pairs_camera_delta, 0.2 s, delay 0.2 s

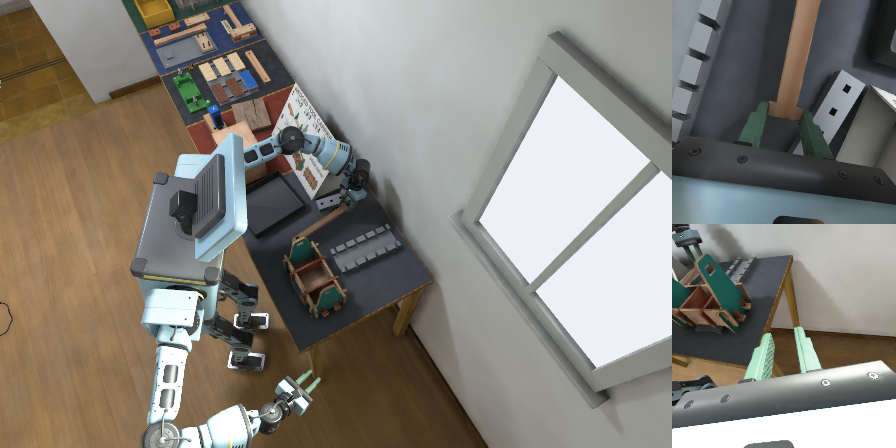R -77 510 1543, 59 -35 73, 75 58 -32, 27. L 45 -80 1995, -27 64 72, -60 -70 39, 41. Base. Camera 1791, 0 -48 -87

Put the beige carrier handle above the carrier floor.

R: position x=+1 y=-30 z=-53 rotation rx=+0.0 ry=+0.1 rz=+0.0 | L: position x=-37 y=-27 z=-61 rotation rx=-1.9 ry=-4.7 rz=-3.3 grip=-10 | base forward=+0 left=+0 turn_left=+0.0
